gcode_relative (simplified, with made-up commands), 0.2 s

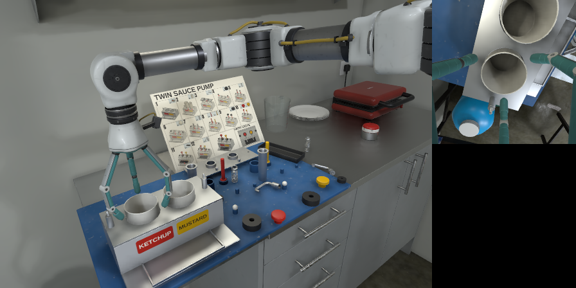R 568 -323 136, 0 0 -100, -37 93 0, 96, tips 0 -55 200, 47 27 200, -47 27 199. Base. Camera 381 203 525, 1 -90 -43, -100 2 -6

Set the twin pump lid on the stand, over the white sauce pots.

G91 G1 X-16.2 Y-25.5 Z20.0 A-0.2 B0.1 C4.2 S96.2
